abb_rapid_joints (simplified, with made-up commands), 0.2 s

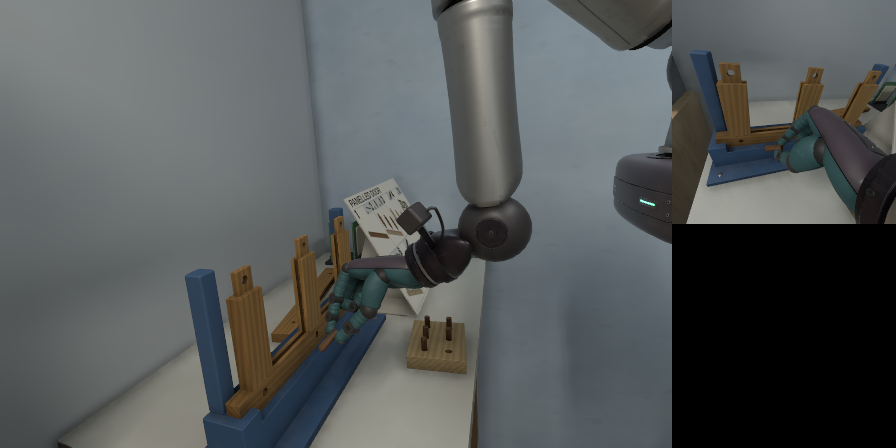R joints -21 58 8 125 29 -64 33, 502 163 138, 45 36 -82, 83 -52 23, 0, tips 15 37 124, 16 57 126, 6 45 65, -10 42 58, -22 41 53. Torso joints 820. Base. Camera 314 571 377, 39 -90 -21, -92 -38 -9
MoveAbsJ [-20.5,58.0,7.7,124.6,28.8,-64.3,32.9], v10, fine, tool0;
g_MoveTo 0.0;
Set_thumb [15.0,37.2,124.4];
Set_index [15.8,57.4,125.8];
Set_middle [6.5,45.0,65.1];
Set_ring [-10.3,41.7,58.0];
Set_little [-21.5,40.8,52.6];
Set_torso [820.2];
Set_base [0.0,0.0,0.0];

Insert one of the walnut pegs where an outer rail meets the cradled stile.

MoveAbsJ [-21.8,61.0,12.7,120.5,40.2,-67.4,37.8], v100, fine, tool0;
Set_thumb [16.0,45.8,121.7];
Set_index [17.1,49.0,123.0];
Set_middle [6.5,44.9,64.8];
Set_ring [-10.5,41.9,57.8];
Set_little [-21.0,40.9,52.6];
